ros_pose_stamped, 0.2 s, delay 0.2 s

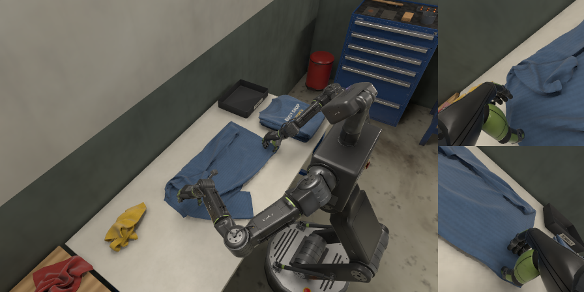R 426 -188 16, 0 0 -100, 100 0 0, 36, tips 15 21 124, 21 72 125, 3 72 125, -12 73 122, -28 75 109. L 543 357 72, 1 1 -100, -99 -11 -1, 69, tips 15 -5 125, 21 -88 125, 4 -90 125, -13 -90 122, -28 -90 109. Base. Camera -96 884 1294, 44 -53 -73, -80 -60 -6
right_pose: {position: {x: 0.4255, y: -0.1883, z: 0.0163}, orientation: {x: 0.707, y: 0.707, z: -0.003, w: 0.000}}
right_gripper: {position: 0.0359}
right_thumb: {thumb_x: 0.0149, thumb_y: 0.0213, thumb_z: 0.1243}
right_index: {index_x: 0.0207, index_y: 0.0722, index_z: 0.1253}
right_middle: {middle_x: 0.0033, middle_y: 0.0723, middle_z: 0.1251}
right_ring: {ring_x: -0.0122, ring_y: 0.0732, ring_z: 0.1216}
right_little: {little_x: -0.0278, little_y: 0.0752, little_z: 0.1090}
left_pose: {position: {x: 0.5427, y: 0.3573, z: 0.0724}, orientation: {x: -0.745, y: 0.667, z: 0.000, w: 0.006}}
left_gripper: {position: 0.0692}
left_thumb: {thumb_x: 0.0149, thumb_y: -0.0051, thumb_z: 0.1245}
left_index: {index_x: 0.0210, index_y: -0.0882, index_z: 0.1252}
left_middle: {middle_x: 0.0036, middle_y: -0.0904, middle_z: 0.1250}
left_ring: {ring_x: -0.0125, ring_y: -0.0899, ring_z: 0.1219}
left_little: {little_x: -0.0276, little_y: -0.0900, little_z: 0.1087}
base: {forward: 0.0000, left: 0.0000, turn_left: 0.000}

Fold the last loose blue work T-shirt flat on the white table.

right_pose: {position: {x: 0.4256, y: -0.1885, z: 0.0156}, orientation: {x: 0.707, y: 0.707, z: -0.003, w: 0.000}}
right_gripper: {position: 0.0370}
right_thumb: {thumb_x: 0.0144, thumb_y: 0.0216, thumb_z: 0.1244}
right_index: {index_x: 0.0206, index_y: 0.0721, index_z: 0.1253}
right_middle: {middle_x: 0.0043, middle_y: 0.0732, middle_z: 0.1250}
right_ring: {ring_x: -0.0122, ring_y: 0.0731, ring_z: 0.1217}
right_little: {little_x: -0.0276, little_y: 0.0759, little_z: 0.1089}
left_pose: {position: {x: 0.4801, y: 0.3195, z: 0.0789}, orientation: {x: -0.794, y: 0.607, z: -0.001, w: 0.003}}
left_gripper: {position: 0.0573}
left_thumb: {thumb_x: 0.0149, thumb_y: -0.0110, thumb_z: 0.1245}
left_index: {index_x: 0.0210, index_y: -0.0816, index_z: 0.1252}
left_middle: {middle_x: 0.0037, middle_y: -0.0824, middle_z: 0.1250}
left_ring: {ring_x: -0.0125, ring_y: -0.0825, ring_z: 0.1218}
left_little: {little_x: -0.0273, little_y: -0.0838, little_z: 0.1093}
base: {forward: -0.0001, left: -0.0001, turn_left: 0.000}
